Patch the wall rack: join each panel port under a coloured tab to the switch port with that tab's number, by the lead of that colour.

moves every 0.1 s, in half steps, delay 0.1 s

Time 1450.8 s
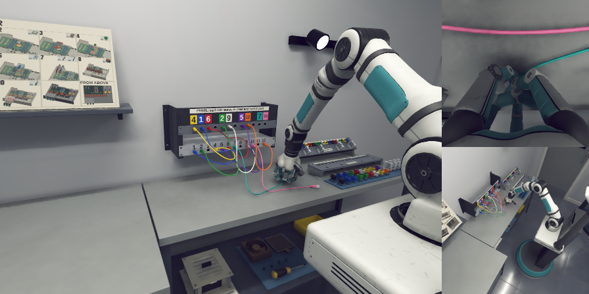C516 R577612498497596526424481562007t500498638i486505615m506512638r494518641l520507590e591482409

R500502500498498501500r500485494
R500498500
R500494500
R501486497
R502480492
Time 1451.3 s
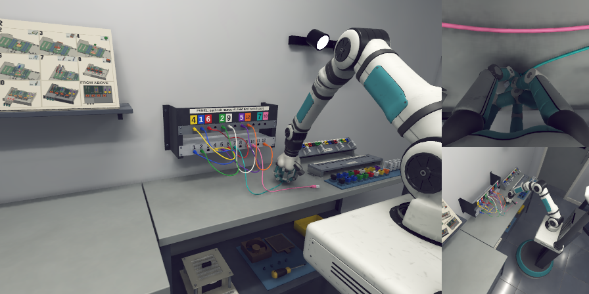C516 R577612498496597525423481561006t500499638i486505615m506512638r493518641l520507590e591482409

R502478489
R502478492
R501478494
hold
R502496496
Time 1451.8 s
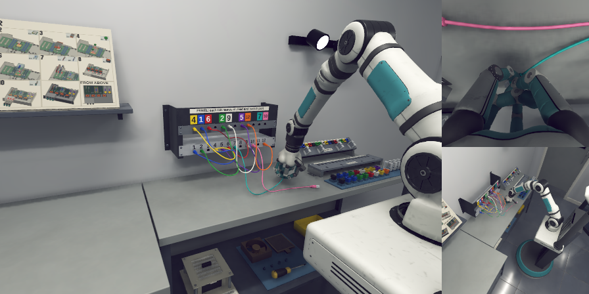C516 R577607496496597525423481561006t500498638i486505615m506511638r493518641l520507590e591478405

hold
hold
R505476497498498497500
R508452494496496493500
R508442494496496491500
R507444493496496491500
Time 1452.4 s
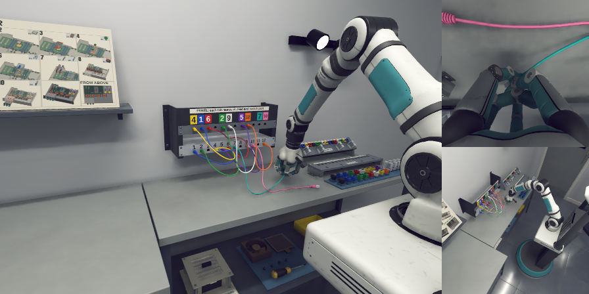C516 R578602496498597524422484560006t500499638i486505615m506512638r493518641l520507590e591475403

R506442494496490491500
R504440495496482491500
R501438497499474491500
R497434499500468490500
R497434499500464490500
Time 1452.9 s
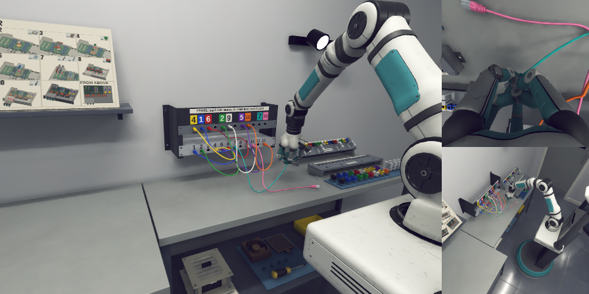C516 R579588495504598521415492552006t500499638i486505615m506512638r493518641l520507590e592469397

R497434499500464490500
R494434499502466492500
R493436500503466491500
R483444504505464489500
R474450508505464489500
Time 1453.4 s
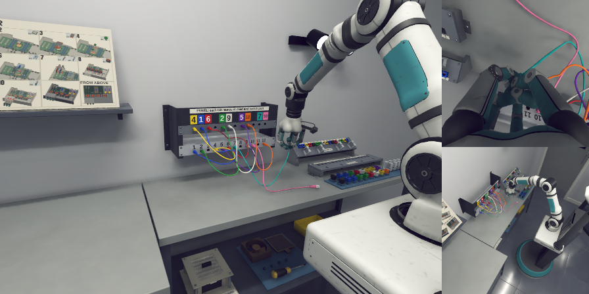C516 R577569495505597525402500519006t500499638i486505615m506511638r493518641l520507590e592464389

R468454510505464489500
R468454510505464489500
R470454509505464489500
R470456509506464491500
R471462510507468493500
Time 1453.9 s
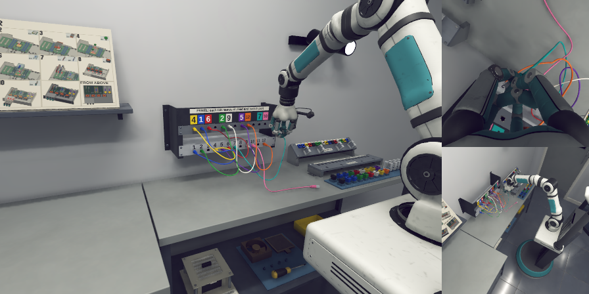C516 R569557498505595531402510486006t500499638i486505615m506512638r493518641l520507590e590462386

R472468512507474493500
R471478515506482494500
R472488516504488495500
R475492520503490498500
R475494517503490498500
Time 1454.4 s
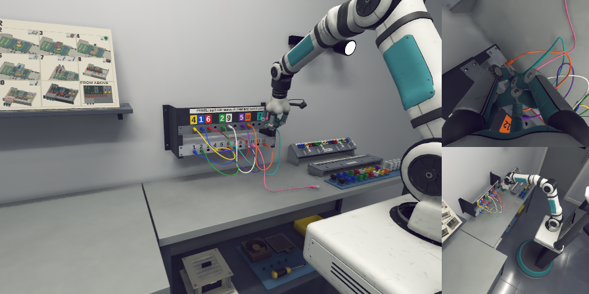C516 R561550502504593537408518466006t500499638i486505615m506511638r493518641l520507590e587462385

R475492517505488497500
R475492517505490497500
R483496514503494498500
R491500511
R497502509
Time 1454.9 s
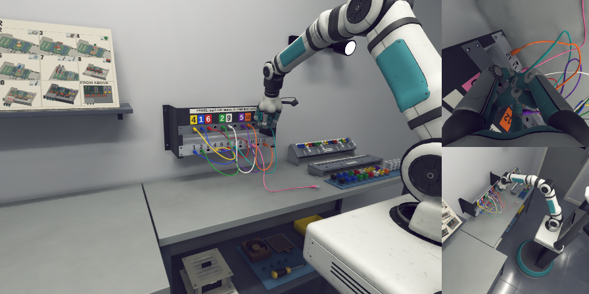C516 R554549506503592540411521459006t500499638i486505615m506511638r493518641l520507590e585465389

R498504508
R499502506
hold
hold
hold
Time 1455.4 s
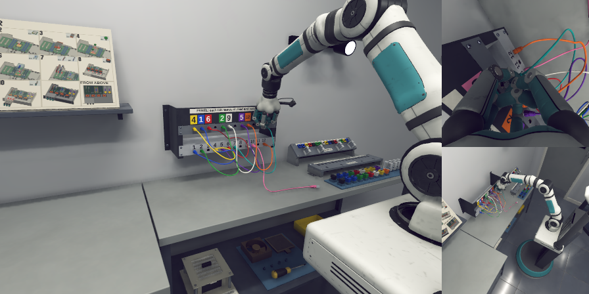C516 R553550509503592540412522458006t500499638i486505615m506512638r493518641l520507590e584466391

hold
hold
hold
R504498499
hold
hold
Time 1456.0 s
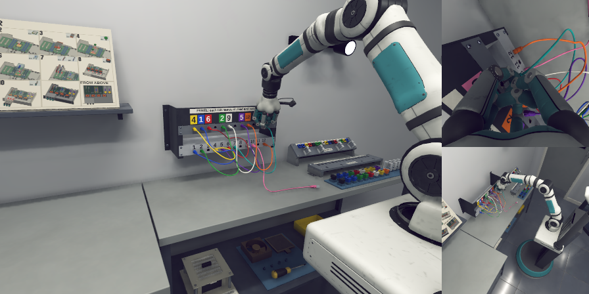C516 R553549509503592540412522458006t500499638i486505615m506511638r493518641l520507590e584466390

hold
R500498500502500496500
R498498504504500495500
R497498507507502496500
R499498506507502496500
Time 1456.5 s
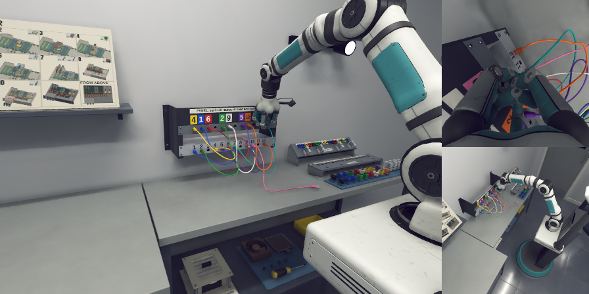C516 R553549509505591541412523458006t500499638i486505615m506512638r493518641l520507590e583466391

R499498503
R499498503
R501500504
R501500504
R504500502
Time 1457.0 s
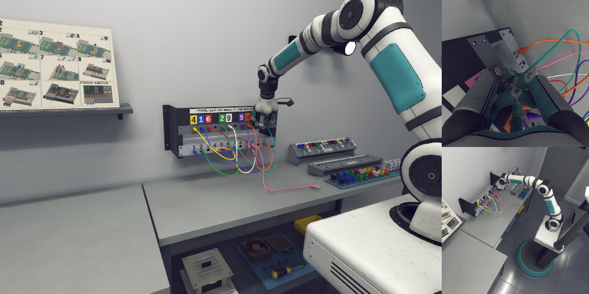C516 R552549511507590544412527460006t500499638i486505615m506511638r493518641l520507590e582467391

R504500499
R504502499
R506502501
R507500503
hold
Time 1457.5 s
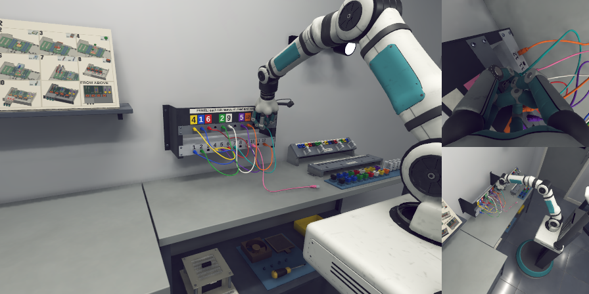C516 R552550512507590544412527460007t500499638i486505615m507512639r493518641l520507590e582467392

R506498501
R507498500
R506498501500502500500
R506498501500504500500r500486495
R504498502501506502500t500520478r500486494
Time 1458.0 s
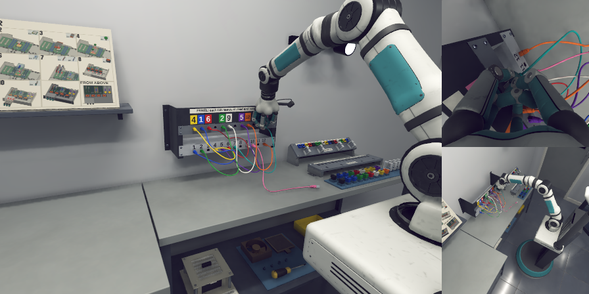C516 R553550512507590544412527460007t500500638i486505615m507512639r494519642l520507590e582468392

R501498502501506502500r500485494
R501498502500508500500
R501498502500508500500
R499498503500508500500
R499498503500510500500
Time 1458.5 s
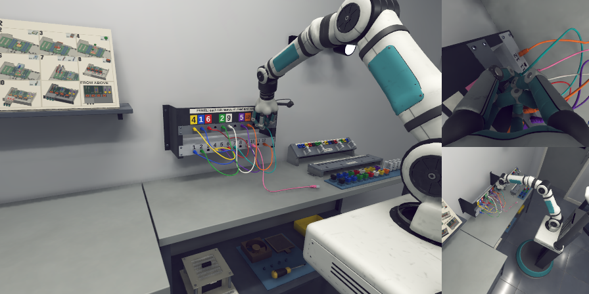C516 R553550512509590543410527464007t500499638i486505615m507512639r494519642l520507590e582468393

R499498503501510502500
R499498503501510502500
R499498503500510500500
R497498502500510500500
R497498502503510501500
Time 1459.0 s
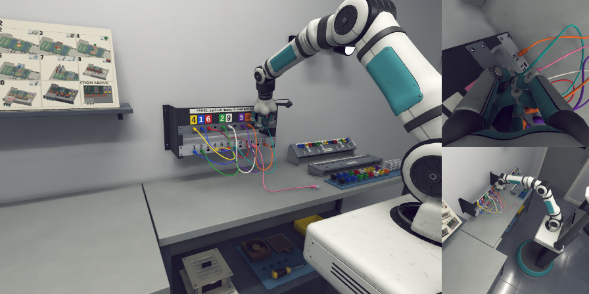C516 R552551512513590542408527472007t500500638i486505615m507512639r494519642l520507590e580469394

R498498504501510502500
R498498504500508500500
hold
hold
hold
